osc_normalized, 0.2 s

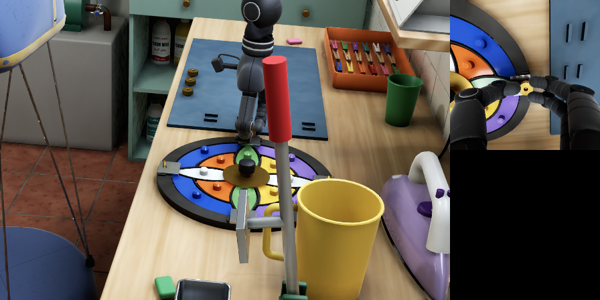R 709 -246 866, -1 0 -100, 4 100 0, 12, tips 0 -19 158, 15 16 158, -15 15 159. Base. Camera 870 -1579 1522, -14 88 -46, 98 19 7

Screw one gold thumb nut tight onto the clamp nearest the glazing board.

[0.002, 0.002, 0.000, -0.014, 0.006, -0.557, 1.00, 0.000, 0.000, 0.000, 0.000, 0.000, 0.000, 0.000, 0.000, 0.000, 0.000, 0.000, 0.000]
